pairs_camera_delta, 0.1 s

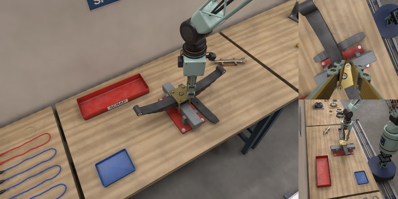R 193 -39 995, 9 60 79, -7 80 -60, 23. Base. Camera 960, -9 -60 -79

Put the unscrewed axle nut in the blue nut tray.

position x=+0 y=-1 z=-2 rotation rx=-1.6 ry=-10.3 rz=-13.5 grip=-23 | base forward=+0 left=+0 turn_left=+0.0
